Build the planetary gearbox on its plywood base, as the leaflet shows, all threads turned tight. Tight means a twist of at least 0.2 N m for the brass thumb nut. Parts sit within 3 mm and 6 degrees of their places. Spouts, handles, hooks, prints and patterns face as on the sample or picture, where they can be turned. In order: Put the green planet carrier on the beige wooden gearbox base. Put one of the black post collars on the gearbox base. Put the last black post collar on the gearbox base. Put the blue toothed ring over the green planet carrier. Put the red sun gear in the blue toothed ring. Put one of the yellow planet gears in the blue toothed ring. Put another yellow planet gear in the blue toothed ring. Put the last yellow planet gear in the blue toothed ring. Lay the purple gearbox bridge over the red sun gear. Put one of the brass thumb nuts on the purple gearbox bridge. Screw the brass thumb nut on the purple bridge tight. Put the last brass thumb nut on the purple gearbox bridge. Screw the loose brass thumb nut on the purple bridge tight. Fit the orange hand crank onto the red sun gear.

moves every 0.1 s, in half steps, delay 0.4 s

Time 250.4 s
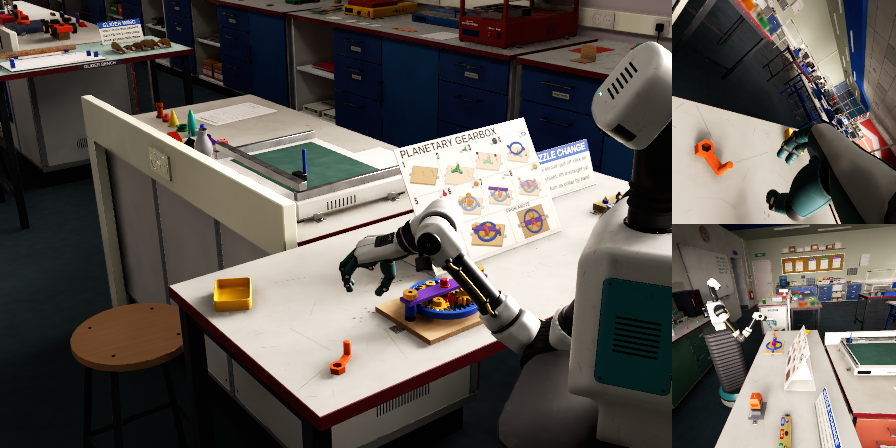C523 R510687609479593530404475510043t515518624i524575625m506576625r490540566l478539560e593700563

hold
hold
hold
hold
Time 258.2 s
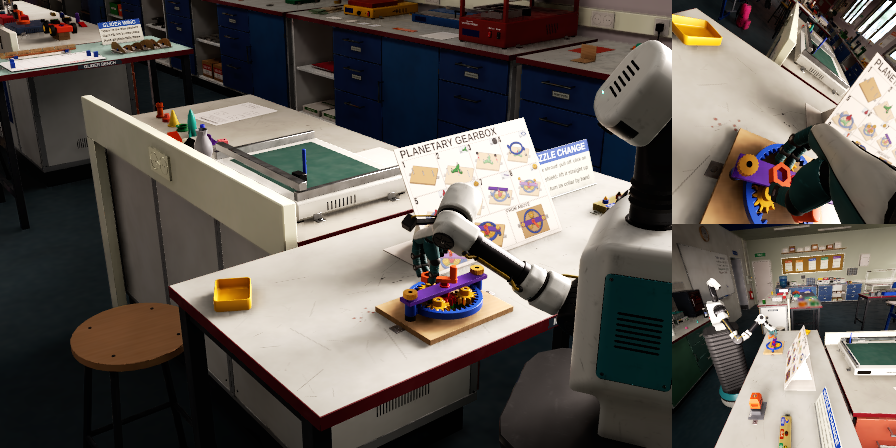C523 R546696641500600501470499596024t516527624i524566625m506566625r490543556l478542551e617689588

R515500513500510500500t499512497
R507498504
hold
hold
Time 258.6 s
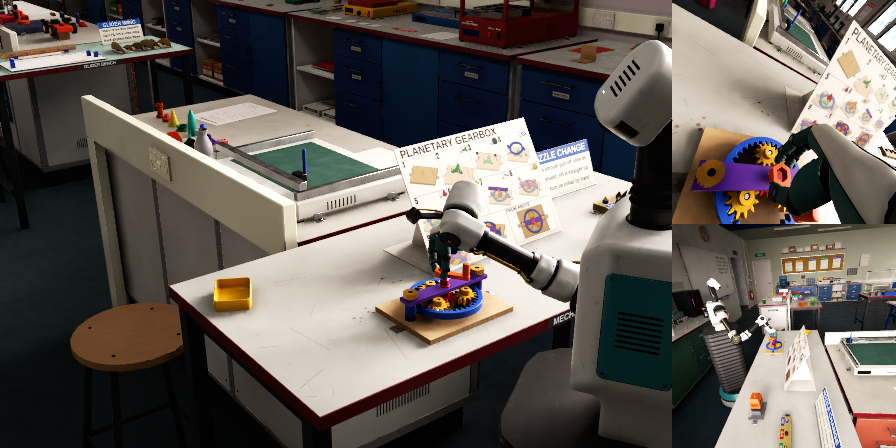C523 R553697647500600500486500599024t516527624i524566625m506566625r490543556l478542551e622685592

hold
hold
R501498498
R500502500501502498500
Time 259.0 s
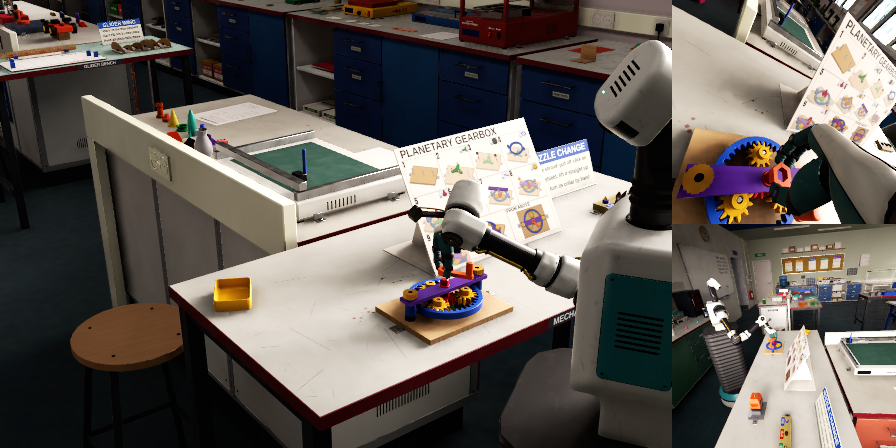C523 R554697648500600500488500599024t514527624i524565625m506566625r490543556l478542551e623684593

R498506499
R498508499501502498500
R498508499501502498500
R498508499
R499508497
R501506498t501512497
